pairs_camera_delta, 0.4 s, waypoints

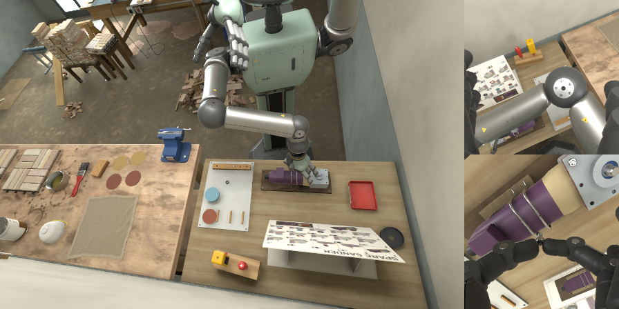R 288 72 1008, 23 49 84, 78 43 -46, 2, tips 0 -12 129, 23 78 145, 0 8 131, -23 78 145. L -39 -248 597, -21 95 24, -78 -31 54, 126, tips 0 76 145, 23 -74 147, 0 -74 147, -23 -74 147. Base. Camera 1087, -21 -48 -85

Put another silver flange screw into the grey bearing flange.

R: position x=+6 y=-9 z=+0 rotation rx=-0.5 ry=-0.3 rz=+0.3 grip=-2 thumb thumb_x=+0 thumb_y=+5 thumb_z=-3 index index_x=+0 index_y=+0 index_z=+0 middle middle_x=+0 middle_y=-8 middle_z=-5 ring ring_x=+0 ring_y=+0 ring_z=+0 | L: position x=+10 y=-15 z=+1 rotation rx=-0.4 ry=-0.2 rz=+0.2 | base forward=-47 left=+41 turn_left=+0.2
